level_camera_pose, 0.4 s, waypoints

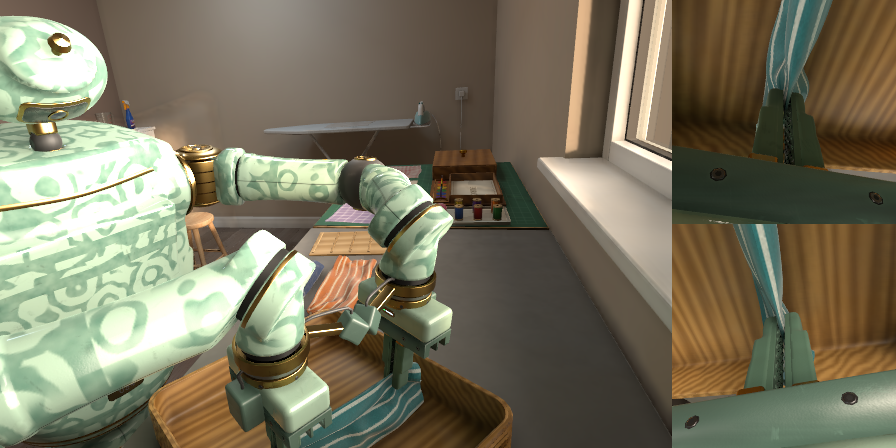R -84 370 353, -5 99 11, 63 11 -77, 4. L 47 370 464, -10 99 7, -64 -12 76, 4. Base. Camera 454, -3 33 95, 100 8 0
R479592338495599511563511423004 L512593366490599507436488576004 B500500500

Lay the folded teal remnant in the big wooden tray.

R482597334493599514562516423004 L515597362487599511437483576005
